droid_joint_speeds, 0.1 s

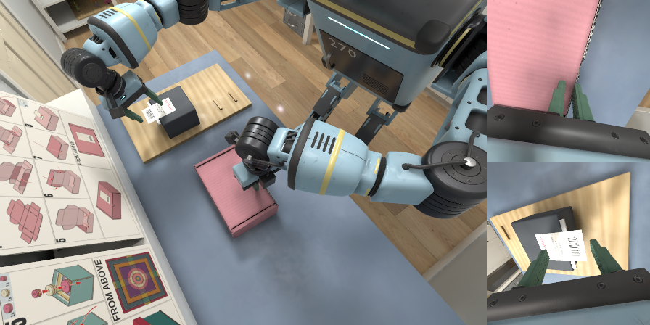R joints 126 24 -107 34 112 -106 -69, 622 -334 112, -34 5 -94, 92 -19 -35, 69. L joints 122 17 -95 84 93 -85 -35, 542 49 71, -1 -1 -100, -98 21 1, 14. Torso joints 364. Camera 724 239 687, -28 -38 -88, -73 68 -6

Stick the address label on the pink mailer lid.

[0.04, 0.27, 0.04, 0.58, 0.00, 0.13, 0.29, 0.37, 0.00, 0.00, 0.00, 0.01, 0.00, 0.00, 0.01, 0.87, 0.001]
